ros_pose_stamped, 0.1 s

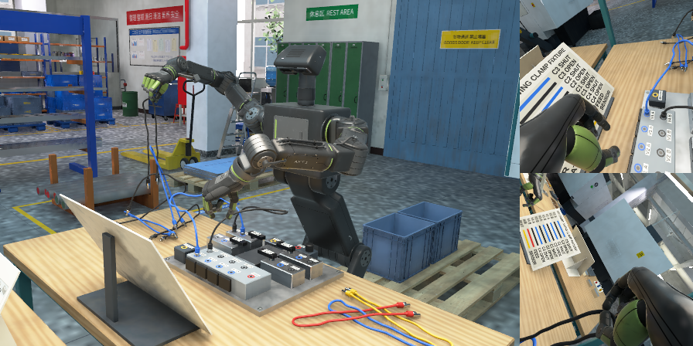R 421 -396 464, 52 -1 -85, 70 57 42, 0, tips 17 34 107, 19 50 108, 7 45 63, -10 43 56, -22 42 51. L 605 219 230, -23 -19 -95, -64 77 1, 15, tips 15 -26 124, 15 -68 126, 6 -43 74, -10 -40 66, -21 -39 60. Base. Camera 1358 1113 612, -69 -69 -23, -71 70 3
right_pose: {position: {x: 0.4213, y: -0.3963, z: 0.4638}, orientation: {x: 0.446, y: 0.854, z: 0.122, w: 0.241}}
right_gripper: {position: 0.0000}
right_thumb: {thumb_x: 0.0171, thumb_y: 0.0342, thumb_z: 0.1072}
right_index: {index_x: 0.0193, index_y: 0.0497, index_z: 0.1084}
right_middle: {middle_x: 0.0065, middle_y: 0.0446, middle_z: 0.0627}
right_ring: {ring_x: -0.0101, ring_y: 0.0428, ring_z: 0.0557}
right_little: {little_x: -0.0219, little_y: 0.0421, little_z: 0.0509}
left_pose: {position: {x: 0.6048, y: 0.2192, z: 0.2298}, orientation: {x: 0.338, y: -0.929, z: 0.049, w: 0.143}}
left_gripper: {position: 0.0146}
left_thumb: {thumb_x: 0.0152, thumb_y: -0.0260, thumb_z: 0.1242}
left_index: {index_x: 0.0151, index_y: -0.0678, index_z: 0.1255}
left_middle: {middle_x: 0.0064, middle_y: -0.0434, middle_z: 0.0739}
left_ring: {ring_x: -0.0097, ring_y: -0.0401, ring_z: 0.0658}
left_little: {little_x: -0.0211, little_y: -0.0390, little_z: 0.0598}
base: {forward: 0.0000, left: 0.0000, turn_left: 0.000}

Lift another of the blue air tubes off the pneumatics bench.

right_pose: {position: {x: 0.4213, y: -0.3962, z: 0.4642}, orientation: {x: 0.446, y: 0.854, z: 0.122, w: 0.240}}
right_thumb: {thumb_x: 0.0182, thumb_y: 0.0424, thumb_z: 0.1029}
right_index: {index_x: 0.0213, index_y: 0.0417, index_z: 0.1028}
right_middle: {middle_x: 0.0065, middle_y: 0.0447, middle_z: 0.0631}
right_ring: {ring_x: -0.0102, ring_y: 0.0427, ring_z: 0.0557}
right_little: {little_x: -0.0213, little_y: 0.0415, little_z: 0.0515}
left_pose: {position: {x: 0.6047, y: 0.2192, z: 0.2299}, orientation: {x: 0.338, y: -0.929, z: 0.049, w: 0.143}}
left_gripper: {position: 0.0147}
left_thumb: {thumb_x: 0.0150, thumb_y: -0.0263, thumb_z: 0.1249}
left_index: {index_x: 0.0149, index_y: -0.0676, index_z: 0.1255}
left_middle: {middle_x: 0.0063, middle_y: -0.0442, middle_z: 0.0741}
left_ring: {ring_x: -0.0098, ring_y: -0.0403, ring_z: 0.0652}
left_little: {little_x: -0.0209, little_y: -0.0390, little_z: 0.0597}
base: {forward: 0.0000, left: -0.0001, turn_left: 0.000}
